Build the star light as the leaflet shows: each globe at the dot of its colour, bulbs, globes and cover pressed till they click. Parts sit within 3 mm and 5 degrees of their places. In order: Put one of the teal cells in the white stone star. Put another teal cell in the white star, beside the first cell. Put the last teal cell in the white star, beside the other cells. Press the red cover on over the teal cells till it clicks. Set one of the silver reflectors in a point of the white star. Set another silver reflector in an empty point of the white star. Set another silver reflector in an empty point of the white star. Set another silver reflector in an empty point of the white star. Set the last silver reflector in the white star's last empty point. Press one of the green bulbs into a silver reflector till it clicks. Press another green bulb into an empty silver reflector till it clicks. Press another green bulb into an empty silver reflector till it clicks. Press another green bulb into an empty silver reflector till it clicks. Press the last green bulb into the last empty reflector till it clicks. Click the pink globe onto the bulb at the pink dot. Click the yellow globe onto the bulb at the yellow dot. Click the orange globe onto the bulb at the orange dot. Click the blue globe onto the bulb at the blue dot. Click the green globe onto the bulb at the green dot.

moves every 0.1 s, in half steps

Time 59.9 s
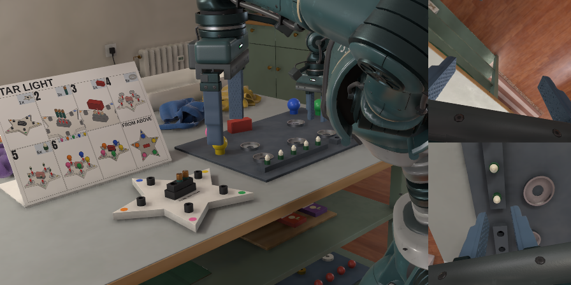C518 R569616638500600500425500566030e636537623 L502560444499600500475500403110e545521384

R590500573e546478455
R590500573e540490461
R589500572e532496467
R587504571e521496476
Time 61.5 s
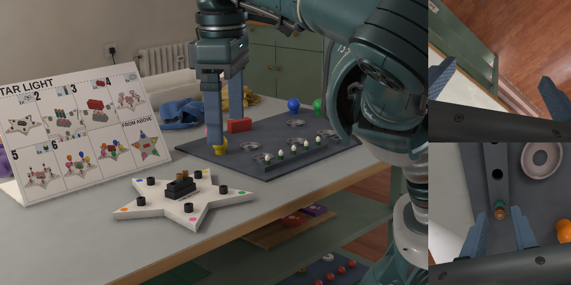C518 R600625663500600500424500566030e646536613 L502560444499600500474500403110e545521384

R500526500
R500518500
R500510500
hold
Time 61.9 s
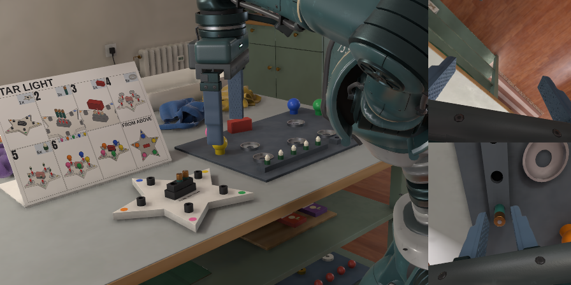C518 R600629663500600500424500566030e645537615 L502560444499600500474500403110e545521384

hold
hold
R500500500500500500470
hold
hold
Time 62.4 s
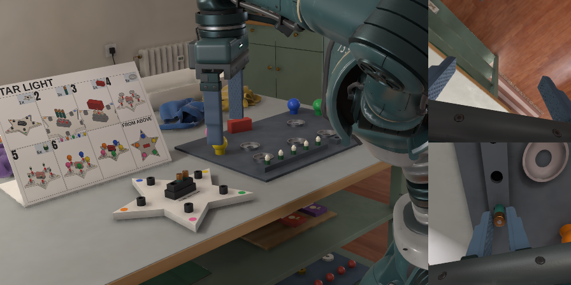C518 R600629663500600500425500566015e645537615 L502560444499600500474500403110e545521384

hold
hold
hold
R500490500
R500468500
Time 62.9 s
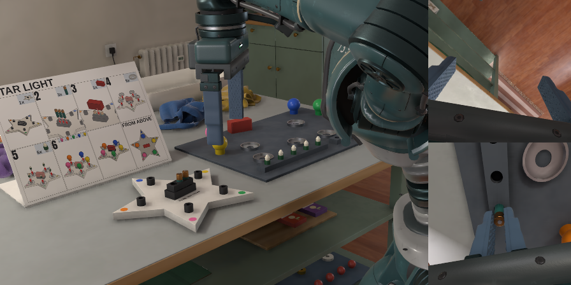C518 R600628663500600500424500566013e645537615 L502560444499600500474500403110e545521384

R496442496
R490422491e516482477
R472420477501500501500
R448434459
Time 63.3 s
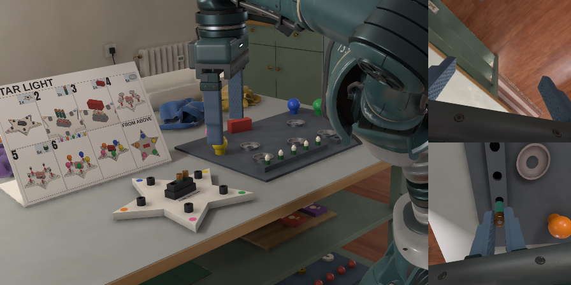C518 R597613661499600501424499566013e648533610 L502560444499600500474500403110e545521384

R430458443501500501500
R422480435500500503500
R417496431500500503500e484504521
R413500429500500503500
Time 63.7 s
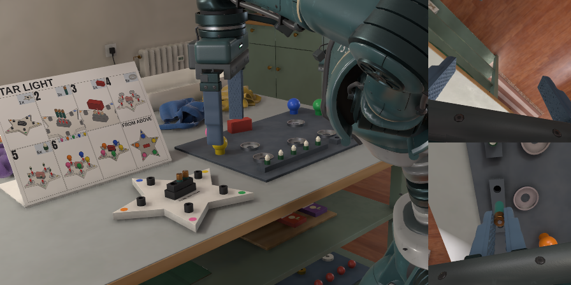C518 R582608648498600502424497566013e646531612 L502560444499600500474500403110e545521384

R413500429502500504500
R416500429
R416500429500500503500
R416502429500500503500
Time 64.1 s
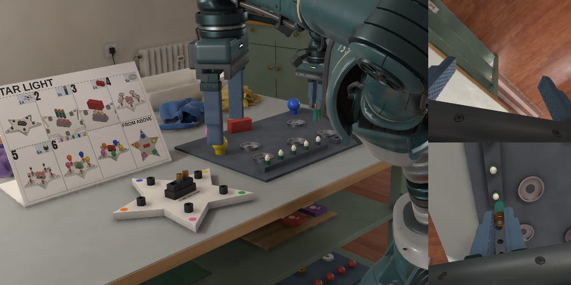C518 R566607635497600503425495565013e637534621 L502560444499600500474500403110e545521384

R416502429503500503500
R416500429
R416500429500500503500
R414500431500500503500
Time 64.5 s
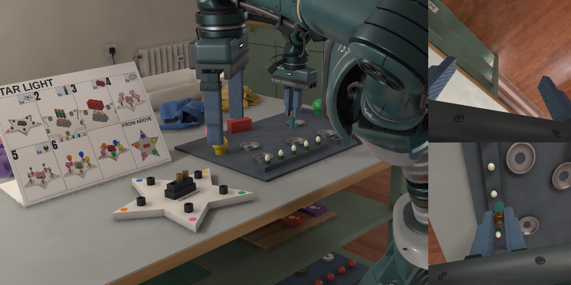C518 R545608618495600505425493565013e620544633 L502560444499600500474500403110e545521384

R414500431
R416500429503500503500
R414500428e366576511
R414500428502500504500e367564496
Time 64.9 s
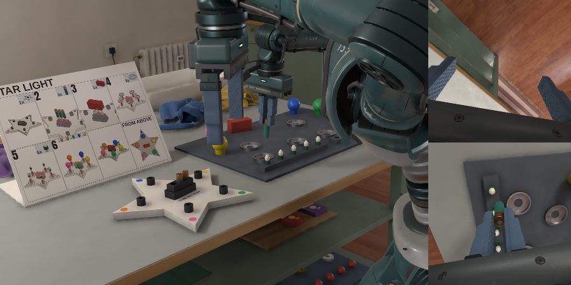C518 R527608603494600506425491565013e593562639 L502560444499600500474500403110e545521384

R414498431
R416500429500500503500
R416500429503500503500e379526464
R416500429e387502461
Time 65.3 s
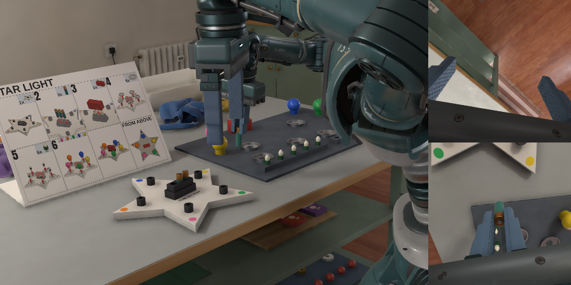C518 R509608588492599507425489565013e566571634 L502560444499600500474500403110e545521384

R416500429502500504500e397486456
R416500429e404486448
R416500429500498503500e409480445
R416500429500498503500e415478439
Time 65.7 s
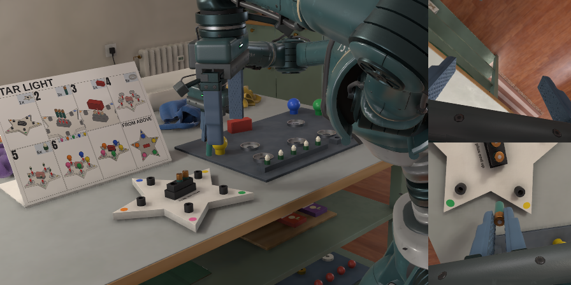C518 R491608573491599508425487565013e545568623 L502560444499600500475500403110e545521384

R419504432502500504500e423488433
R423510436e436496434
R438520449500500503500
R460526469
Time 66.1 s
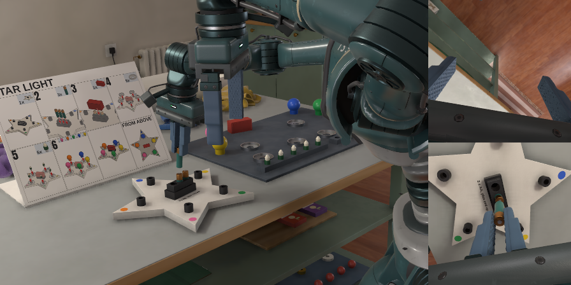C518 R475610560489599510425485565013e531566609 L502560444499600500475500403110e545521384

R481528485500500503500
R494522495
R499514499
R500510500
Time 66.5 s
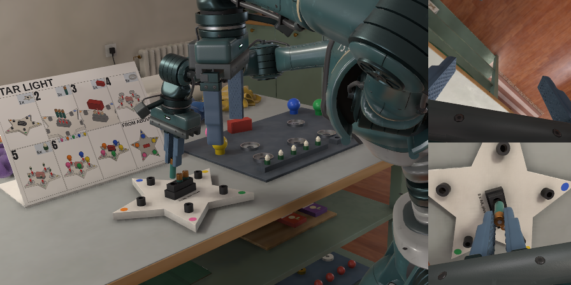C518 R472614558488599510426484565013e529569607 L502560444499600500474500403110e545521384

hold
hold
hold
R501506501
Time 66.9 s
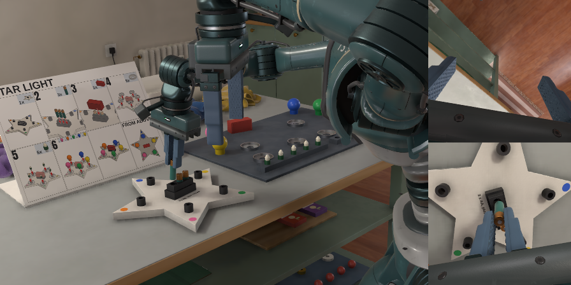C518 R472615558488599510426484565013e529569607 L502560444499600500474500403110e544521383

R500512503
R500512503
R500510500
hold
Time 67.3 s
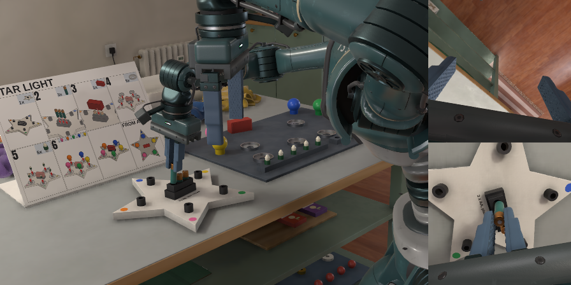C518 R472618558488599510426485565013e530570607 L502560444499600500474500403110e544521383

R500504497
R501502499
R501502499
R503502497
